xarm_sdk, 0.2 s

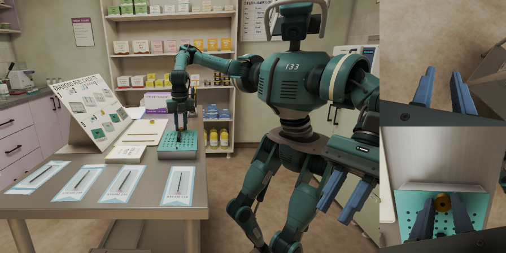R 429 -223 56, 0 0 -100, -94 33 0, 24. L 516 436 110, 64 -3 -77, -6 -100 -1, 24. Base. Camera 875 575 367, -50 -81 -32, -85 53 -3
right.set_servo_cartesian([428.6, -222.8, 55.9, 179.8, 0.1, -109.1])
right.set_gripper_position(186)
left.set_servo_cartesian([515.8, 436.2, 109.6, -179.2, -39.9, -3.9])
left.set_gripper_position(185)
base.move(0.0, 0.0, 0.0)

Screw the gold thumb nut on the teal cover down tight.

right.set_servo_cartesian([428.7, -223.5, 56.9, 179.8, 0.1, -102.4])
right.set_gripper_position(264)
left.set_servo_cartesian([515.7, 436.0, 109.7, -179.2, -39.9, -3.9])
base.move(0.0, -0.1, 0.0)
